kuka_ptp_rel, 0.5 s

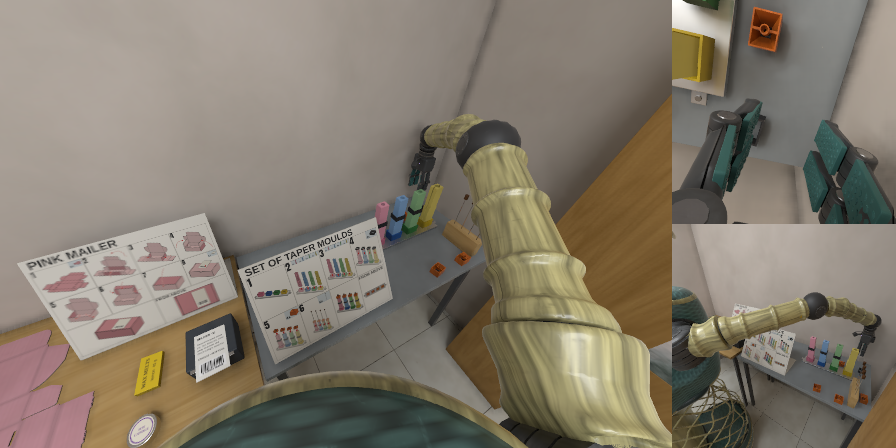R joints 107 20 2 37 -9 -69 -121, 987 -533 142, -1 0 -100, 97 25 -1, 50. Torso joints 606. Base. Camera 134 -14 721, 73 -11 -67, -15 -99 0

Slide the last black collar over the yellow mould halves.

PTP_REL {A1 -4.29, A2 3.74, A3 0.51, A4 -0.84, A5 0.14, A6 3.41, A7 -2.59}
